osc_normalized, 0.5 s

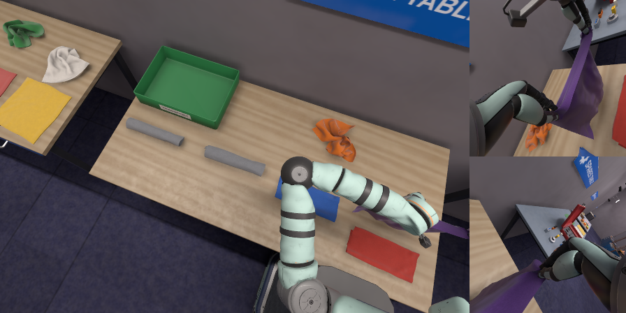R 415 -223 312, 0 0 -100, 29 -96 0, 0, tips 10 31 106, 15 39 104, 2 40 106. L 415 -2 313, 1 0 -100, -87 50 -1, 0, tips 13 -31 105, 19 -43 106, 4 -43 106. Base. Camera 102 427 1122, 32 13 -94, 37 -93 0

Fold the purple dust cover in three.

[-0.088, 0.002, -0.045, 0.002, -0.013, 0.052, 1.00, 0.000, 0.000, 0.000, 0.000, 0.000, 0.000, 0.000, 0.000, 0.000, -0.088, -0.003, -0.049, 0.000, 0.000, 0.000, 1.00, 0.000, 0.000, 0.000, 0.000, 0.000, 0.000, 0.000, 0.000, 0.000, 0.000, 0.000, 0.000]
